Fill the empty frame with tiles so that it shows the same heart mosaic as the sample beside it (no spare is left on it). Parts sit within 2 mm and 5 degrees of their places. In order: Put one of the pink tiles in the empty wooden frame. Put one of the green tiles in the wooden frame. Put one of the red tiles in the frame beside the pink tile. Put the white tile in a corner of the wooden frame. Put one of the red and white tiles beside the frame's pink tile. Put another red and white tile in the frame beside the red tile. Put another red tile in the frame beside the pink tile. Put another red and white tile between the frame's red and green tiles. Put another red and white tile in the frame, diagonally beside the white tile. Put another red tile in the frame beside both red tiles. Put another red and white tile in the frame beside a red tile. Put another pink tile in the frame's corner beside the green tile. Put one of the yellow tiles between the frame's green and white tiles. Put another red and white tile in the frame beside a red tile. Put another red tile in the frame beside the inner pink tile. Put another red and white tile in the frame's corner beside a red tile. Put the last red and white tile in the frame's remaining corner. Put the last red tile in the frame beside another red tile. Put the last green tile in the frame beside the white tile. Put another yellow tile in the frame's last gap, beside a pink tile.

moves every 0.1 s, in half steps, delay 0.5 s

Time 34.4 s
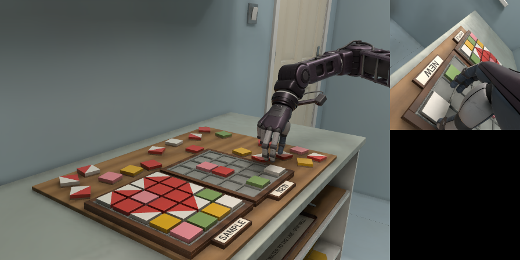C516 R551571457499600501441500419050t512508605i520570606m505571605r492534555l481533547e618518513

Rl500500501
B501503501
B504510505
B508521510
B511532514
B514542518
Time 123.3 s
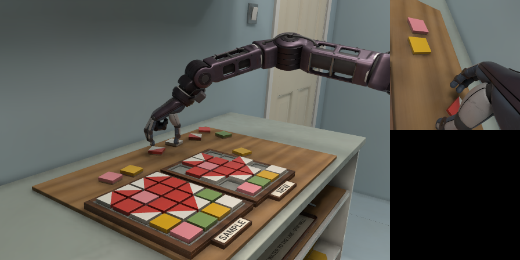C516 R480576487503600500400503496050t513508605i520571606m506571605r492534556l482533550e565516505

hold
hold
R504516498
R506530498t500504500i499496500m500495500
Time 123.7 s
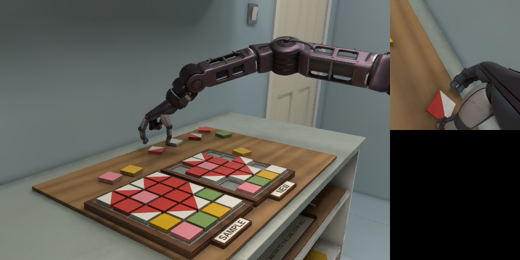C516 R476579494500600500402500518050t513508605i520571606m506571605r492534556l482533550e563518502

R504532498
R502520499t500504500i500496500m500495500
R501510497t500504500i500495500m500495500e501514502
Rt500504500i500495500m500495500
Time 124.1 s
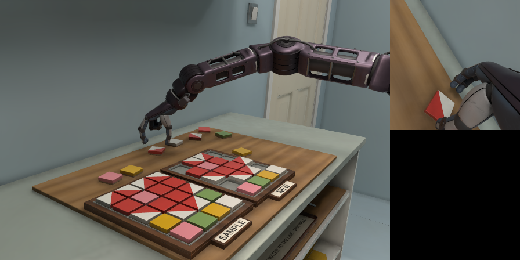C516 R476580494500600500402500518050t513508605i520571606m506571605r492534556l482533550e563518502

Rt500504500i500494500m500495500
Rt500499500m499500500
R504498498t500505499i500497499m499498499
Rt500511498i499496498m500496498r500500498l500500498
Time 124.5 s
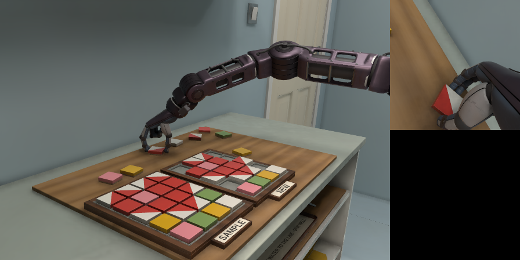C516 R476585494500600500402500518040t513512605i520565606m506565605r492534556l482533550e563521502

Rt501515497i499495498m500494498
R502488499t501513498r500500497l501500498
R502468499i500493499m500493498l501500498
R503456492500492500500r500500498
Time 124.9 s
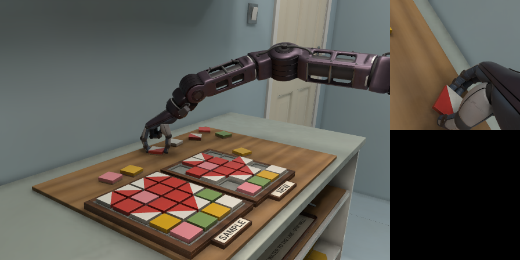C516 R476585494500600500402500518038t513512605i520562606m505562605r492534556l482533550e563522503

R507452482499480498500r500500498l500500498
R515462470500468496500
R521474458500462496500r500500498l500500498
R526488448500460496500
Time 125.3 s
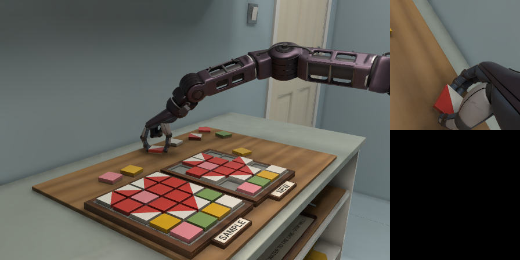C516 R476583495500600500402500518036t513514604i520562605m505562605r492534553l483533548e563520503

R528494443500460496500r500500498l500501498
R528498443500458496500
R528498444500460496500
R528500444500460496500m499494499r499501499l500501499e497502497
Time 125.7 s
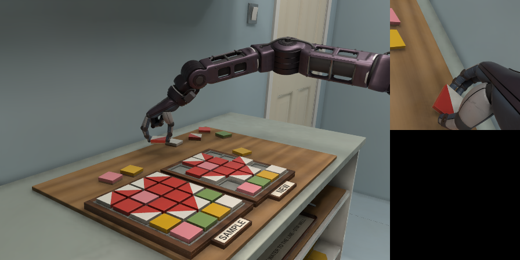C516 R479575489502600500400502498036t513514604i520562605m506562605r492533551l482533546e565517506

R528498443502460495500e494500492
R528498443502460495500e493502490
R528502443502460495500
R528504443503460497500t502513498r500501499
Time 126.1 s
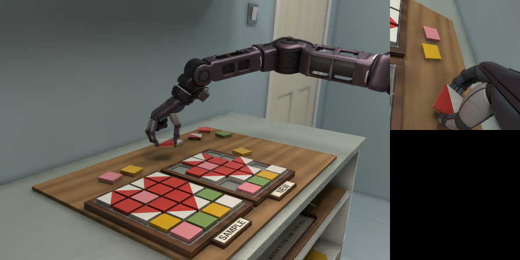C516 R484575478505600502405505469036t513514604i520562605m506562605r492533549l482534544e566518507

R527506445503460497500
R523504453501460497500
R517504464501464497500
R510502478501476497500
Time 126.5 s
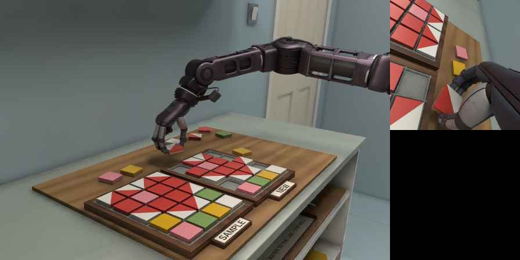C516 R490575466507600505418509444036t513514604i520562605m505562605r491534548l482535543e565518505

R505500491502488499500
R503498497
R504498498500500500500
hold
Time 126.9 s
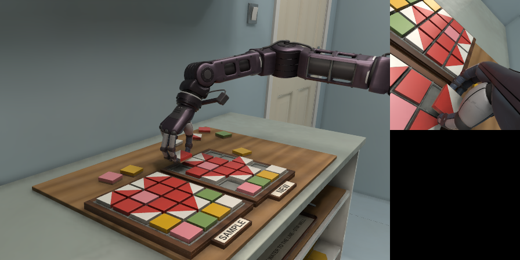C516 R494576457507599509437511423036t514514604i520562605m505562605r492535547l482535543e562521502

R501500497
R499512498500498500500
R499522498t500510499i499495500m500495499r500501500
R500520500t500503500i500498500m500498500
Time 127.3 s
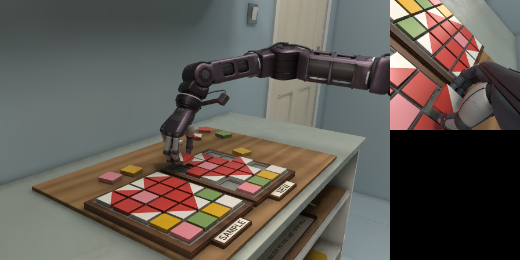C516 R495576456507599510441512420036t514514604i520562605m505562605r492535547l482535543e562522501

R502512499t500499500i500501500m500501500r500499500
Rt500497500i500503500m500503500r500499500
Rt500495500i500505500m500505500
Rt500494500i500507500m500508500r500499503l500500502
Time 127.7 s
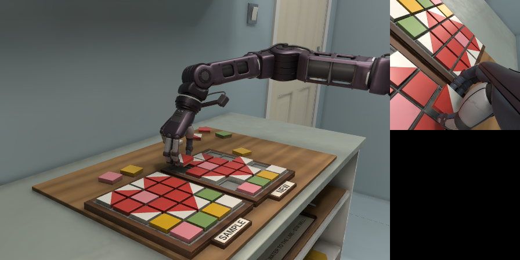C516 R494579456507599510442512419036t514514604i520562605m505562605r492535547l482535543e562523501

Rt499497500m500506500l500499503
Rr500500506l500498505
R502492499t499501500r500500504
R502478499r500500503l500500502
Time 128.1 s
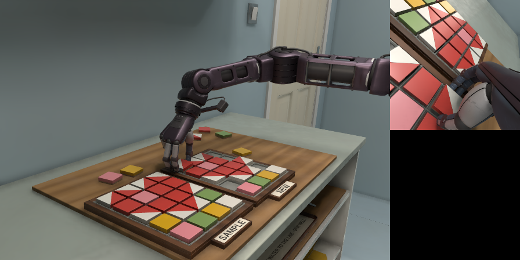C516 R494581456507599510442512419042t514510605i520565606m505565606r492535547l482535543e562524501

R503470507500504500500r500500502l500500501
R505474526498516501500l500500501e514476522
R508482555499526503500
R513492581497534503500r500500501l501500501
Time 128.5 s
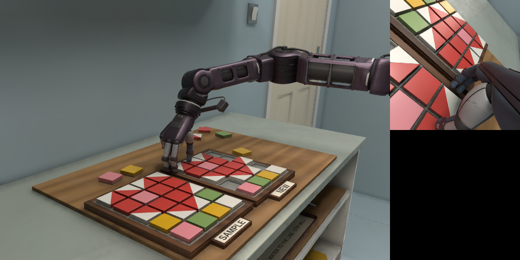C516 R494580456507599510442512419051t513507605i520571605m505571606r492534553l482533548e562524501

R515498596497538503500
R516498604497542503500
R514498605497542503500e552494556
R515498607497540503500e552492550
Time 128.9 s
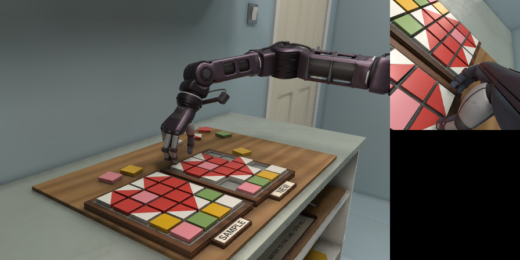C516 R495575462507599508434511426050t513508605i520571605m505571606r492534555l482533549e565520506

R516498604500540504500
R516498604500540504500
R515498607500540504500
R515500607500540504500
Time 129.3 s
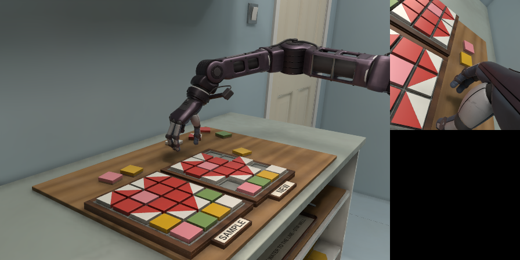C516 R498575483507600504415507448050t512508605i520571605m505571606r492534555l482533550e575519519

R516504604500542504500e537502526
R516512598500540504500e530504520
R514516583502536504500e523504514
R510516563502530504500
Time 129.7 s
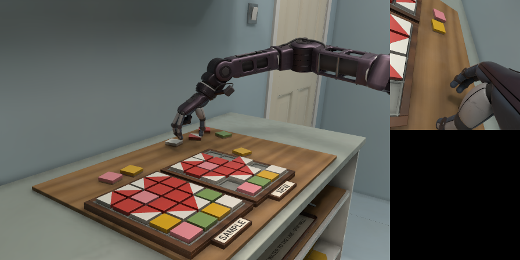C516 R500575506504600501404504474050t512508605i520571605m505571606r492534555l482533550e585519527

R505510537502520504500
R504504514501510502500
R503500501
hold
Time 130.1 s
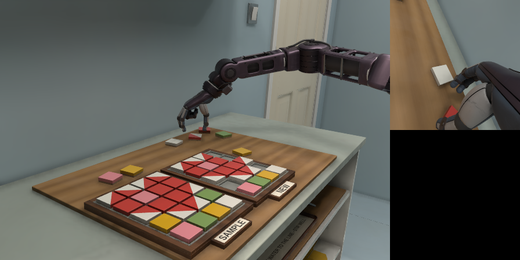C516 R503577526501600500400501502050t512508605i520571605m505571606r492534555l482533550e591520531

hold
R499514498
R499530498t500505500i500495500m500495500
R499530498
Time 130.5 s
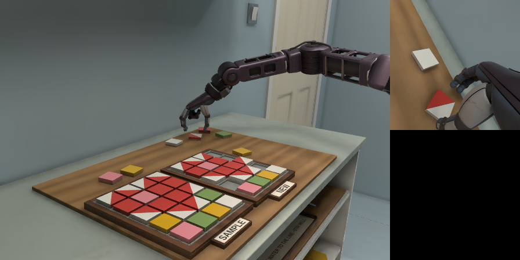C516 R504579531500600500401500511050t512508605i520571605m505571606r492534555l482533550e593520532

R501522497i500495500m500495500
Rt500504500i500495500m500494500
Rt500504500i500494500m500494500
Rt500504500i500494500m500494500
Rt500503499i499499499m500498499
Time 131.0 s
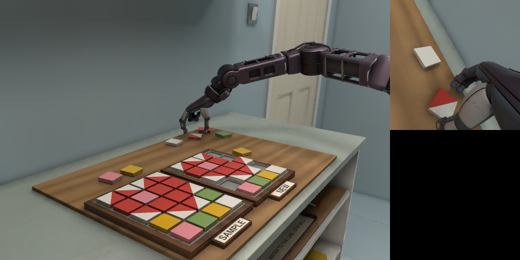C516 R504583531500600500401500511045t513510605i520568605m505568606r492534555l482533550e592522532

Rt501509498i499498499m500497498r500500498l500500499
R502488499t501514498i499496499m500496498l500500498
R501470497i500495499m500495498r500500497
R502456490500494500500i500493499m500493498l500500498
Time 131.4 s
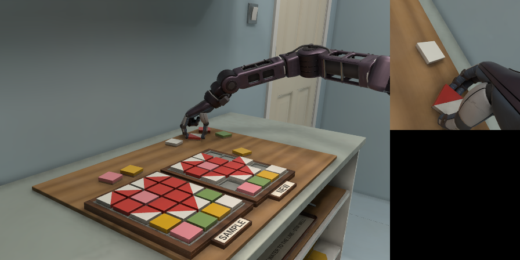C516 R504585531500600500401500511037t513513605i520563606m505563606r492534555l482533550e591523531

R507454480501484502500r500500498l501500498
R511462465502474504500i499493499r500500498
R515476448500466504500i499494499m500494499r500500498l500500498
R518488436500462504500
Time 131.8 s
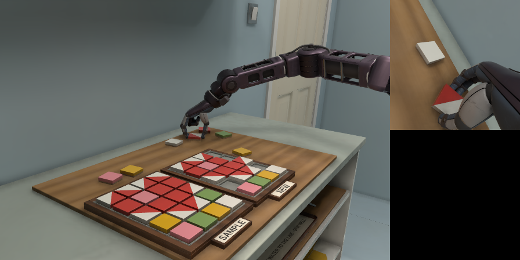C516 R504584531500600500401500511036t513514604i520563605m505563605r492534554l482533548e592522532

R519494431500460504500r500500498l500500498e509500505
R519498431498460505500e510498504
R519500433498460505500
R519500433496458506500r500501498l500501499
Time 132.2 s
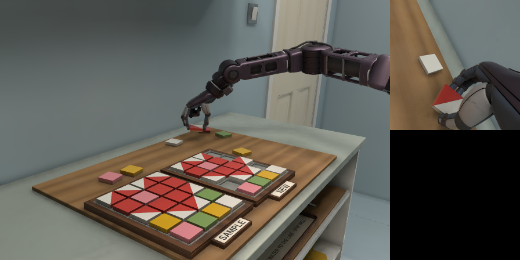C516 R505575526498600500400498498036t513514605i520562605m505562605r492534551l483533546e595521533

R519498431496460506500
R519500431498460505500
R519502431497460503500
R517504434495460504500t500513498r499501499l500501500
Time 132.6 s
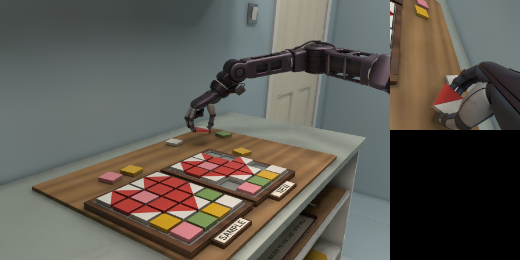C516 R508575512495600499405495470036t513514605i520562605m505562605r492533549l482533544e597521534

R516504436495460504500
R514504446495464504500
R511504459496470502500
R507504475498480501500
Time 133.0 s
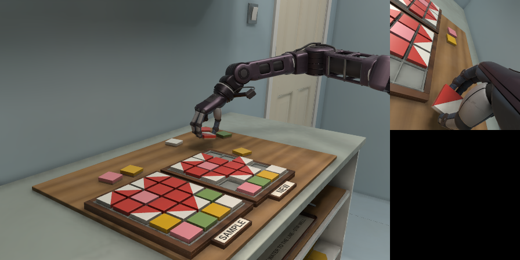C516 R512575499491600495418490443036t513514605i520562605m505562605r492534548l482534543e596523534

R503500488
hold
hold
hold
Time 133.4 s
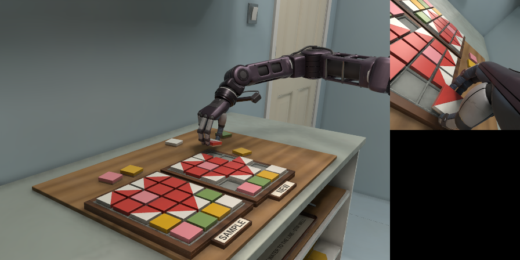C516 R515576487491599490436486424036t512514605i520562605m505562605r491535547l482535543e593525532

R502510499
R502522499498502501500t501509499i500496500m500495499r500501500
R502520499t500503500i500499500m500498500e498504501
R499512498t500499500i500501500m500501500r500499500
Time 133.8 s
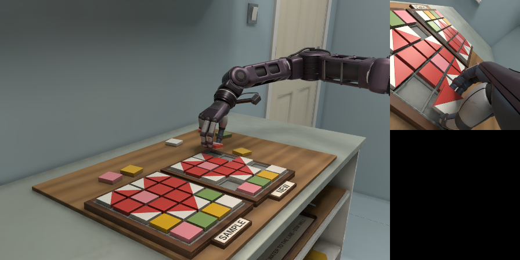C516 R515576484491599488441486420036t512514605i520562605m505562605r491535547l482535543e592526532

R501504497t500497500i500503500m500503500r500499500
Rt500495500i500505500m500505500
R502500499t500493500i500507500m500507500r500500503l500498502
Rr500499503l500499502
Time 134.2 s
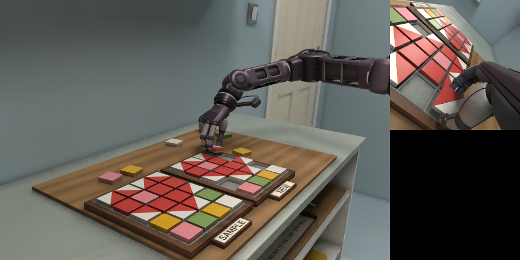C516 R515580485491599488441485421037t512514605i520563605m505563606r491536547l482535543e592527532

Rt500494500r500499506l500499505
hold
R502494499
R502480499t501497499r500500502
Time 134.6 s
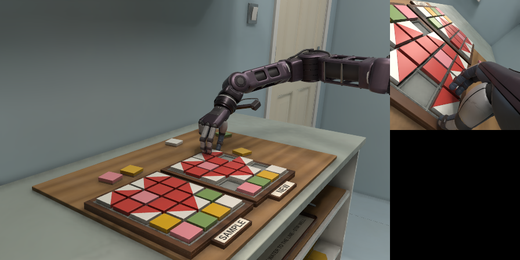C516 R515580484491599488441485421045t512510605i520568605m505568606r491535548l482534544e592527532

R499470509502506499500t501500500l501500501
R498474527504520498500t500503500
R499484555503532497500r500500501
R499492583503538497500l500500501
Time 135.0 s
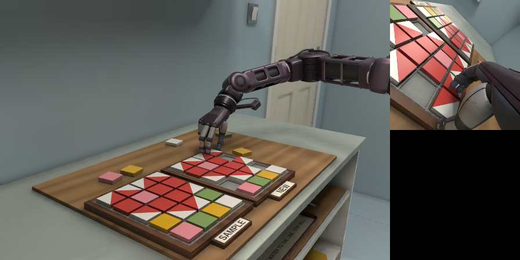C516 R515580485491599488441485421053t512506605i520571605m505571606r491534554l482533548e592527532

R496498602505538496500
R494500609505538496500l500499501e526494511
R495498611504540494500
R495498611504540494500
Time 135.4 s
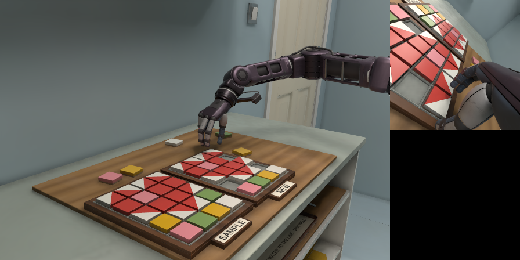C516 R515575491491599490431487429051t513507605i520571605m505571606r492534555l482533549e595524534

R495500611504540494500
R495500611504540494500
R494504609504540494500
R493512605502540495500
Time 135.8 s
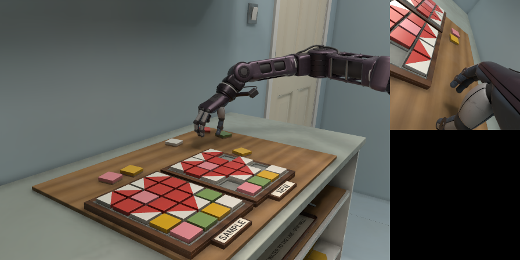C516 R514575513493600495414491451051t513508605i520571605m505571606r492534556l482533550e601523536

R495516589502538495500e480498489
R496516567502534495500
R497508538503524497500
R500504515
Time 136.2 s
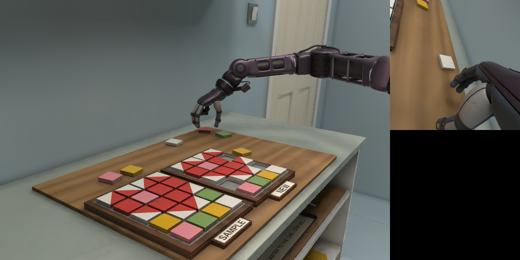C516 R513576537496600498403496477051t513508605i520571605m505571606r492534556l482532550e602524537

R501500502
hold
hold
hold
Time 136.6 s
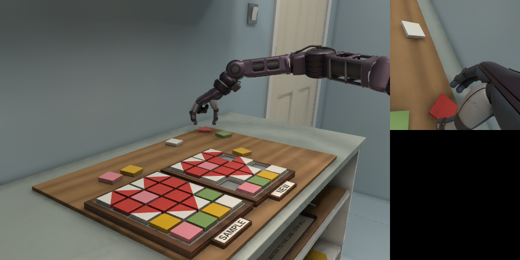C516 R512579552500600499400500500051t513508605i520571605m505571606r492534556l482532550e598524535

hold
R502514495500502500500
R502528495t500505500i500495500m500495500
R503530497
R501520497t500505500i500495500m500494500
R501510497t500504500i500495500m500494500
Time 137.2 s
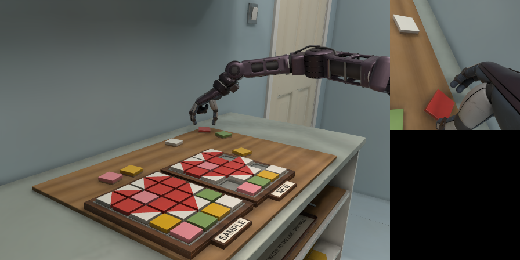C516 R512579552500600500400500501051t513508605i520571605m505571606r492534556l482532550e598524535

Rt500504500i500495500m500494500
Rt500501500i500495500m500494500
Rt500502500i499499500m500498499
Rt501507499i499498499m500497498r500500499l500501499
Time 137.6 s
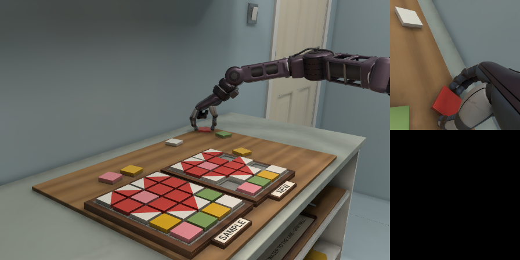C516 R512585552500600500400500502041t513512605i520566605m505566606r492534556l482532550e597526535

R504488498t501513498i499496499m500495498r500500497l501500498
R501470497t501513498i500495499l501500498
R503456486501496502500t501513498i500493499m500493499l501500498
R506452469501490502500r500500498l501500498
R512460443499480503500r500500498l500500498
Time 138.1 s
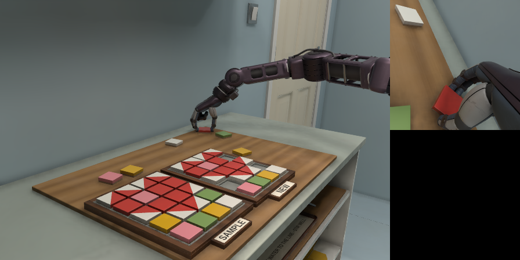C516 R512585552500600500400500502037t513513605i520563605m505563605r492534555l482533550e597526535

R515474418500470504500t500513498i499494499r500500498l500500498
R519488401500464504500
R520494394498462505500r500500498l500500498e520496507
R520498389498460505500
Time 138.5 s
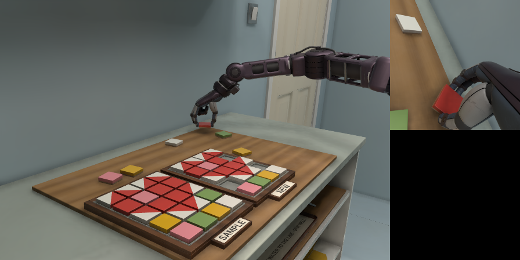C516 R512578550499600500400499499036t513514604i520562605m506562606r492533552l483533547e600524536

R520500389496460506500
R520500389496460506500t501513498r500501498l500501499
R518500390496460506500
R518500390495460504500
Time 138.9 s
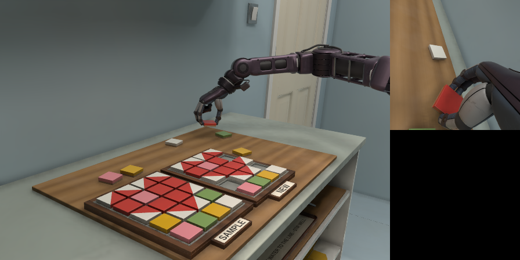C516 R515575531496600499403496475036t512514604i520562605m506562606r492533550l482533545e605523538

R519500392495460504500e479496492
R520502394495462504500
R517504397495462504500
R515508413496468502500
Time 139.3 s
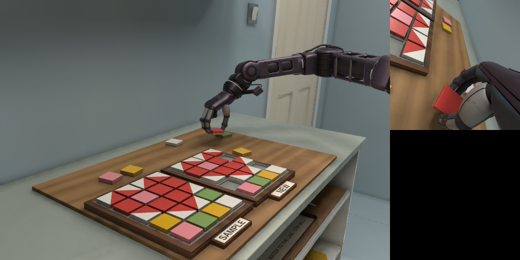C516 R519575508492600496414491449036t512514604i520562605m506562606r492534548l482534544e605524538

R511506434496476502500
R509504459496486502500
R505502481
hold
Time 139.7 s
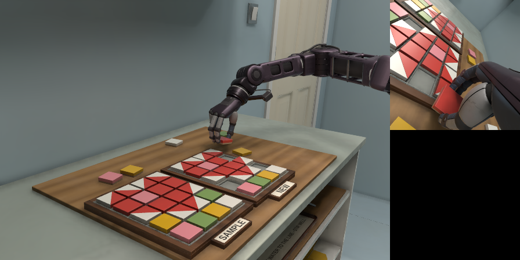C516 R523575487491599491432487428036t512514604i520562605m506562606r492534548l482534544e600523536

hold
hold
R503510501
R503520503503498501500t501510499i500496500m499495499r500501500l500501499
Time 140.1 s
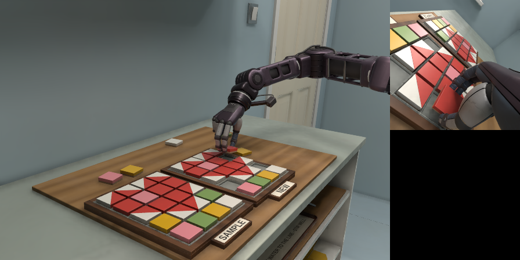C516 R524576477491599488441485421036t512514604i520562605m506562606r492534548l482534544e596524534

R503520503t500503500i500499500m500498500l500501500
R500512500t500499500i500501500m500501500r500499500l500500501
Rt500497500i500503500m500503500r500499500l500499501
R501500497t500495500i500505500m500505500l500499500
Rt500493500i500507500m500508499r500500503l501499502
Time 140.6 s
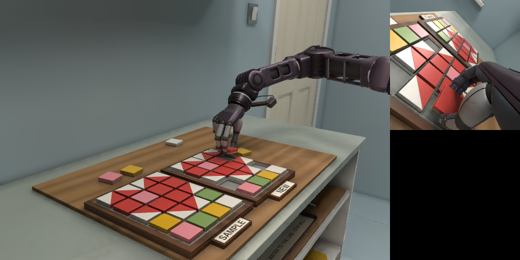C516 R524578477491599488441485421036t512514604i520562605m506562606r492534548l482534544e596525534

Ri500505500m500506499l501498503
Rr500500506l501499504
Rm500501500r500501504l500500503
Rm500499500l500500502
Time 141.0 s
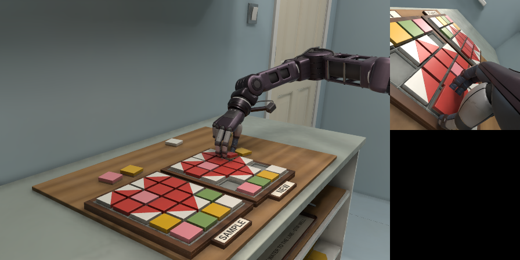C516 R524580478491599489442485420040t513512605i520565605m505565606r492534548l481534544e596525534

Rr500500502
Rl500500501
R502490499
R502476499
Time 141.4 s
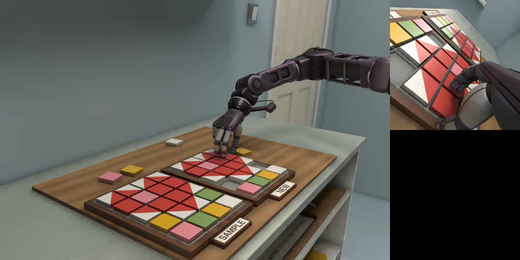C516 R524580478491599489442486420052t513507605i520570605m506571605r492534553l482532548e596525534

R502470510500502500500t500502500l500500501
R502476530502504499500e518488507
R503486558503508497500
R504494581503510497500
R504498596505512496500
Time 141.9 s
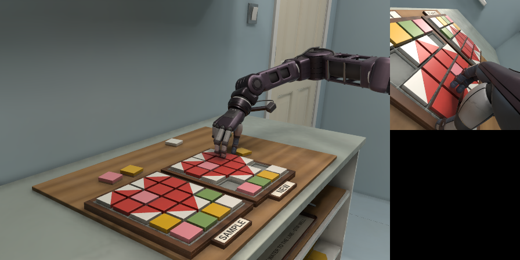C516 R525579478491599489442486420052t513506605i520570605m506570605r492534555l482532549e597525534

R504500601507512495500
R505500602507514495500
R505498602507514495500
R505498602507512495500
